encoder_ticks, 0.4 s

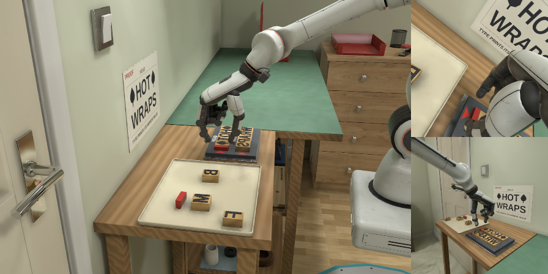R joints 1 -7 126 5 30 -27, 563 35 865, 0 0 -100, 99 15 0, 28, tips 21 32 177, 22 101 178, 9 62 105, -14 57 94, -31 55 85. Torso joints 342. Base. Camera 286 1058 1320, 27 -88 -39, -96 -29 -1
2058,1967,3477,2108,2386,1744,28,21,32,177,22,101,178,9,62,105,-14,57,94,-31,55,85,342,0,0,2048

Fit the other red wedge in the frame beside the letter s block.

2001,2034,3399,2305,2501,1321,29,21,31,177,21,101,178,9,62,105,-14,57,94,-30,55,84,342,0,0,2048
